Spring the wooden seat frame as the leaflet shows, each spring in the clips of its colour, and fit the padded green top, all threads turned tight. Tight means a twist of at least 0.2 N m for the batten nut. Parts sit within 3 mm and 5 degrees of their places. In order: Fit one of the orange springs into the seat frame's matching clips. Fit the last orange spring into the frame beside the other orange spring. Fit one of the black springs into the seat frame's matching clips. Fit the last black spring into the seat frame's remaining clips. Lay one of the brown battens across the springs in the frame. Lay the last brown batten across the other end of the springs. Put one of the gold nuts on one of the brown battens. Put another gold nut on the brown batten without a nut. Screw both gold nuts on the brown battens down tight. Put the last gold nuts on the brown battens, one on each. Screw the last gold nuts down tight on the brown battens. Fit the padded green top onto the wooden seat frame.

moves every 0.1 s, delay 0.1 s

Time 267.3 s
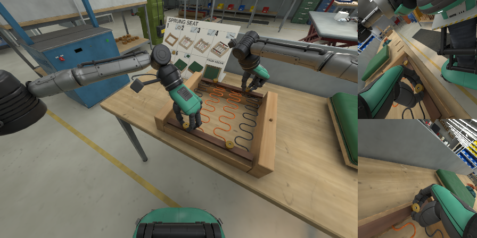C550 R581584366503600501598496522016t514530624i524562625m505562625r489543556l478542551e595529285 L507584313503600498423504563017t516468623i524436625m506436624r490457556l478458551e417539290 E500538

R500499501500495500500t500499500i500501500m500501500 L501499500500496501500t501501500i500499500m500499500r501501501
R500499501499487500500t500499500i500502500m500501500 L500499500500487500500t501501500i500498500
R500499500499477500500t500499500i500502500m500502500e518495487 L500500499500476500500t500501500i500498500m500498500
R500499499499465501500t500499500i500503500m500502500 L500500499500464500500t500501500i500498500m500498500
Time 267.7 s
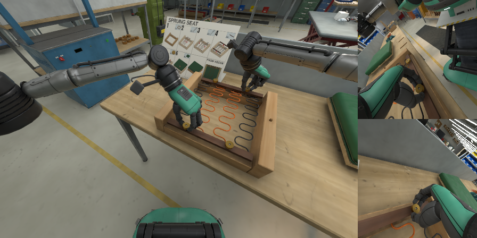C550 R580584366504600502594496535021t513527624i524563625m505564625r489543556l478542551e597529283 L507584312503600498415503552021t517471624i524434625m506435625r491458557l478458551e415538289 E500538

R500500498499457501500t500498500i500503500m500503500 L500500498500457500500e470486484
R501500497500455500500m500502500 L500499498500455500500t500501499
R501500498500457500500t500499499e528502470 L500499498500456500500
R501499499500458501500t501500500m500501500r500498503l500499503 L501499499500458500500t500501500r500501502l500501501
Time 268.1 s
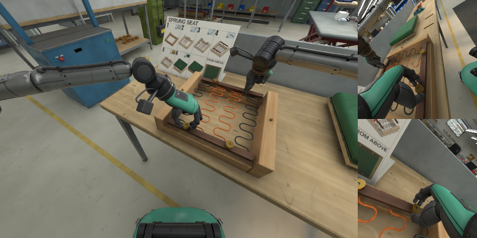C550 R580584366502600503557496582026t513526624i524566625m505567625r489543556l478542551e609528273 L507584312503600500400503494024t516472624i524433625m506434625r491458557l478458551e404533283 E500538

R501500499500459501500i500501500m501501500r500498506 L501499499500459500500t499502501m500499500r500501504l501503503e497489497
R501500499500459501500i500501501r501498506l501498506 L501499499500458500500i500499500l501502505
R501500499500459501500m501501500r500500503 L501499500500457500500l500500504
R502500500500458501500t501500500i500501500r500500502l500500503 L501499500500457500500m500499500r499500504l500500503
